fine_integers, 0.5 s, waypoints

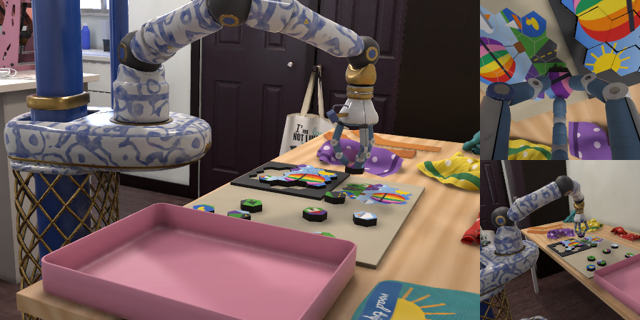R 601 -26 68, 1 1 -100, -34 94 0, 27, tips 0 -22 146, 18 10 146, -19 10 145. Base. Camera 565 -1330 382, -18 95 -24, 98 19 3
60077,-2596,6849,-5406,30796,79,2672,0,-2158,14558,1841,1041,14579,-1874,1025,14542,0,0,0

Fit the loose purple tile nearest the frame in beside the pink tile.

54228,-6403,6740,6901,30571,145,1221,0,-456,13754,-359,-161,13278,230,-178,13248,-15,21,1
